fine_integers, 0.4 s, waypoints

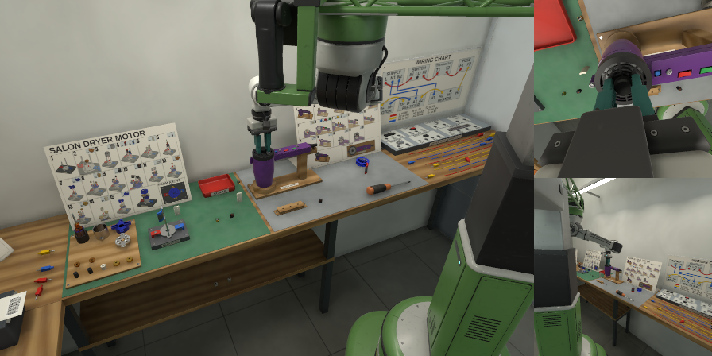R 628 -290 188, 0 0 -100, -78 -63 0, 26. Base. Camera 268 768 793, 26 -79 -55, -96 -29 -3
62837,-28987,18755,-28335,13490,32,2552,0,0,0

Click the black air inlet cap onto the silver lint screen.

62863,-29037,19066,-28352,13469,-6,3599,-5,3,1
